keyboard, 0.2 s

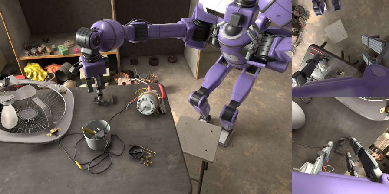R -208 625 732, 0 100 0, -39 0 92, 53. L 320 427 741, 0 100 0, 78 0 -62, 128. Camera 1433, 0 67 74, 100 0 0

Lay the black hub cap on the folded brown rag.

R> d1 r1 q3
